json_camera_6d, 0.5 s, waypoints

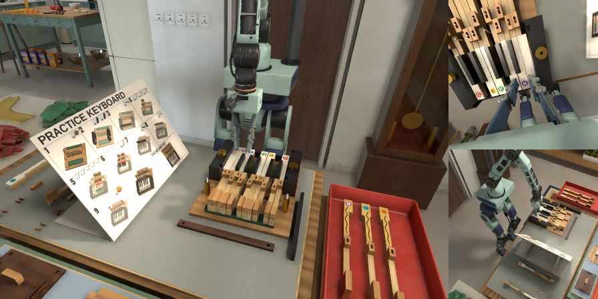R 61 -21 932, 0 85 53, -95 -16 26, 29. Base. Camera 579, 0 -84 -54
{"arm": {"position": [0.061, -0.021, 0.932], "rotation": [-0.311, 0.499, -0.809, -0.950, -0.165, 0.264], "gripper": 0.029}, "base": [0.000, 0.000, 0.000]}

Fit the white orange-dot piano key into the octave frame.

{"arm": {"position": [0.061, -0.064, 0.905], "rotation": [-0.312, 0.501, -0.807, -0.950, -0.165, 0.264], "gripper": 0.029}, "base": [0.000, 0.000, 0.000]}
